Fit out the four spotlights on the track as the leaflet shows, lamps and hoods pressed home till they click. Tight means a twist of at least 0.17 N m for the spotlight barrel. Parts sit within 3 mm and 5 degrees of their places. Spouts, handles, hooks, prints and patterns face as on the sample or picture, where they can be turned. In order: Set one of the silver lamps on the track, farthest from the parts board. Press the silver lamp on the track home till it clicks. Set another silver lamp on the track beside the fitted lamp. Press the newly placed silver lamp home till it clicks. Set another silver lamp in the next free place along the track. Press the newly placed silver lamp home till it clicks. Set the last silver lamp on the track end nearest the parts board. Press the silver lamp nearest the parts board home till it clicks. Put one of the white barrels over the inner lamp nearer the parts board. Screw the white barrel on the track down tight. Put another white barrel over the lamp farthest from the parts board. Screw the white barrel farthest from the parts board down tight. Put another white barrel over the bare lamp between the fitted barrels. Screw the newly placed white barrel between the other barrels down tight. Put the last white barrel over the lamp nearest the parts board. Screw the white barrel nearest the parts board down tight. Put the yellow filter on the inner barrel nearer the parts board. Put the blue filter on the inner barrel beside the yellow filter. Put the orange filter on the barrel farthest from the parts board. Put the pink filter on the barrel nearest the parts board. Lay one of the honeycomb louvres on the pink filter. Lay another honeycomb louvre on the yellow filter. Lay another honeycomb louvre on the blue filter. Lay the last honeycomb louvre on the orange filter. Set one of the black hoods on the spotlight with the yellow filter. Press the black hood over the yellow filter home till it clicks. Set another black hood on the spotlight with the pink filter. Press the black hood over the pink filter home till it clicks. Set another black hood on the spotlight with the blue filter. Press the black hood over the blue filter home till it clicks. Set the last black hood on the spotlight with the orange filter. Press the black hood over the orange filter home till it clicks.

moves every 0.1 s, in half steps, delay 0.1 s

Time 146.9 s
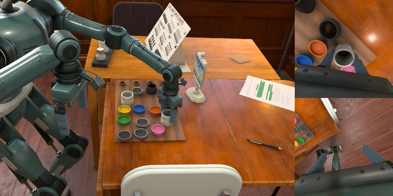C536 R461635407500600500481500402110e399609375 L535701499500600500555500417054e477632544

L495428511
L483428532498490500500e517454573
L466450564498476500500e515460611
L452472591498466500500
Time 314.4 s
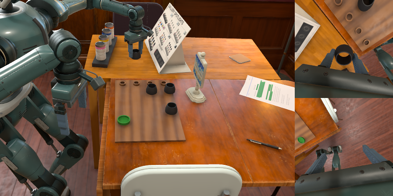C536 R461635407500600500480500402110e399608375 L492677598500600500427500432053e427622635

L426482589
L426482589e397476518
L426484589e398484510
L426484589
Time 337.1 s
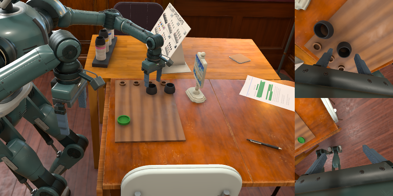C536 R461635407500600500481500402110e399608375 L519697554500600500427500432066e464638605

L498542500
L500536502
L498528500
L498514500
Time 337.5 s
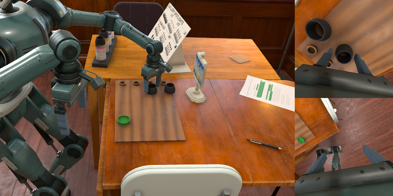C536 R461635407500600500481500402110e399608375 L518704555500600500427500432066e464640605

hold
hold
L500500500500500500460
L500500500500500500460
L500500500500500500460
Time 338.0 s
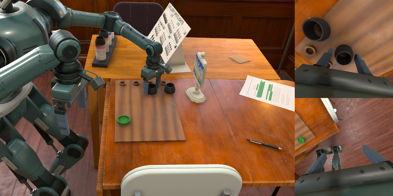C536 R461635407500600500480500402110e399608375 L518705555500600500427500432058e464640605

L500500500500500500460
L500500500500500500490
L500500500500500500490
L500498500500500500490
L500482500
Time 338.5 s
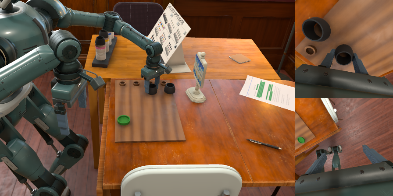C536 R461635407500600500480500402110e399608375 L518705555500600500427500432052e464640605

L500462502
L495442513
L485434528
L469440555
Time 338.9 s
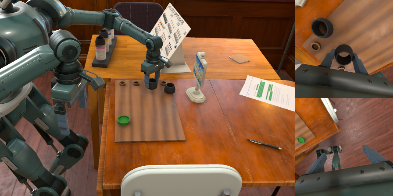C536 R461635407500600500481500402110e399608375 L517694557500600500427500432052e462636608

L457454578
L450466591
L448470591
L446470592
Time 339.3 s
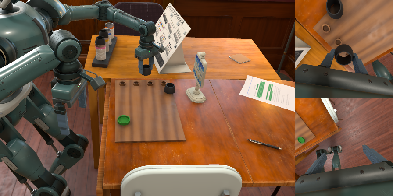C536 R461635407500600500481500402110e399608375 L507686575501600499427500432052e449631622

L447470594502500500500
L447470595
L449470593
L449468593
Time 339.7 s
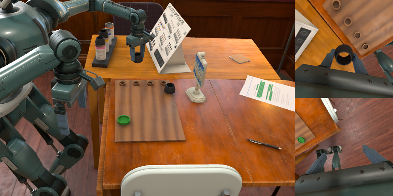C536 R461635407500600500481500402110e399608375 L496679594501600500427501432052e432624633

L449470593
L449470595
L449470593
L449468593e423478511
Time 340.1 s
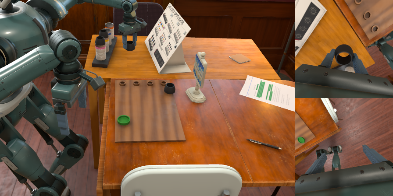C536 R461635407500600500480500402110e399608375 L485673614501600500427501432052e414617638

L447468594
L447470595
L447472594
L447472595
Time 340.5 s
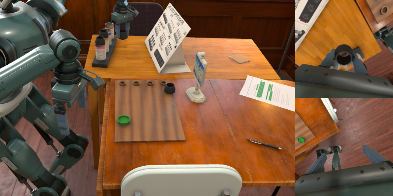C536 R461635407500600500480500402110e399608375 L474667633501600499427500432052e399613639

L447476595502500502500
L447486595
L447496595e465500495
L449508593
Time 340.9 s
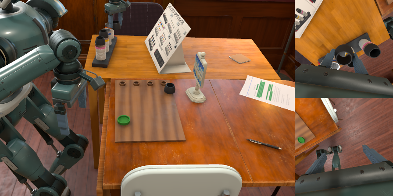C536 R461635407500600500481500402110e399608375 L463663653500600500427500432052e390611638

L454514585
L462514566
L474508545
L488504521
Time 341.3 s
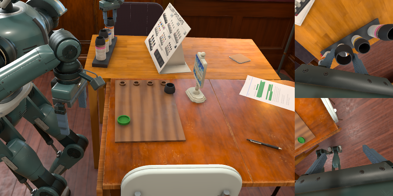C536 R461635407500600500481500402110e399608375 L455666667501600500427500432052e386611637

hold
hold
hold
hold
L493506509
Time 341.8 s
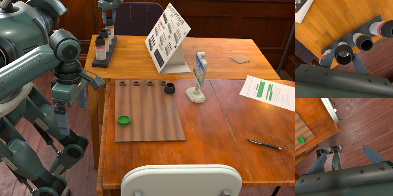C536 R461635407500600500480500402110e399608375 L454666668501600500427500432052e386611637

L484514520500500502500
L476520524
L476526524
L484528518
